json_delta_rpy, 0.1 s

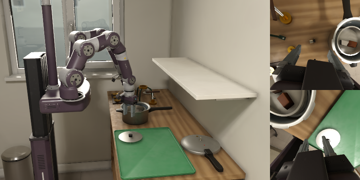R 384 -23 981, 0 1 -100, 71 -70 -1, 48. L 447 329 1010, 36 -14 -92, -36 -93 0, 94. Base. Camera 174 -1520 1601, 16 94 -29, 99 -16 0

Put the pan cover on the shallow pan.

{"right": {"position": {"x": -1.4, "y": -21.2, "z": -9.7}, "rotation": {"roll": 0.2, "pitch": -0.1, "yaw": -2.2}}}
